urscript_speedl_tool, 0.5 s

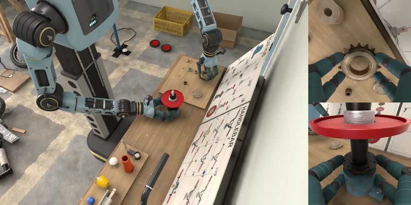R 22 862 616, 97 21 11, 11 0 -99, 47, tips 19 -31 130, 19 32 131, -19 31 131, -19 -31 131. L 213 843 811, 1 100 0, 42 0 -91, 49, tips 19 32 131, 19 -33 131, -19 -33 131, -19 32 131. Base. Camera 905, -5 80 60, 100 7 0

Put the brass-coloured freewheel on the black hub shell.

speedl(in_tool([0.000, 0.000, 0.000, 0.00, 0.00, 0.00]), a=5) # right
rq_move(182) # right
set_thumb([0.000, 0.000, 0.000]) # right
set_index([0.000, 0.000, 0.000]) # right
set_middle([0.000, 0.000, 0.000]) # right
set_ring([0.000, 0.000, 0.000]) # right
speedl(in_tool([-0.170, 0.052, -0.134, 0.00, 0.00, -1.55]), a=5) # left
rq_move(178) # left
set_thumb([0.000, 0.000, 0.000]) # left
set_index([0.000, 0.000, 0.000]) # left
set_middle([0.000, 0.000, 0.000]) # left
set_ring([0.000, 0.000, 0.000]) # left
set_base([0.000, 0.000, 0.000])
